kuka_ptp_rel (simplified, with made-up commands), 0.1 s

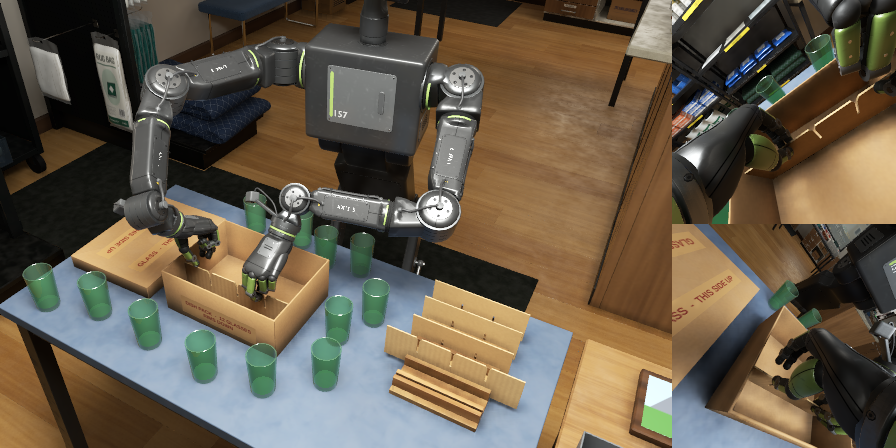R joints 96 32 -125 63 -43 94 27, 479 -249 118, -2 15 -99, -98 17 4, 17, tips 15 31 125, 24 63 125, 6 63 125, -10 40 66, -22 39 59. L joints 60 7 -83 92 22 -77 74, 507 -99 84, 6 -7 -100, -98 20 -7, 0, tips 14 -39 124, 23 -54 125, 6 -52 125, -10 -43 55, -22 -42 51. Torso joints 465. Base. Camera 1361 344 981, -77 -24 -60, -32 95 3

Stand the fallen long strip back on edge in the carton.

R: PTP_REL {A1 -0.34, A2 -0.50, A3 -0.04, A4 -0.93, A5 0.06, A6 0.45, A7 -0.17}
L: PTP_REL {A1 -0.20, A2 0.43, A3 -0.17, A4 0.47, A5 -0.48, A6 0.58, A7 0.00}
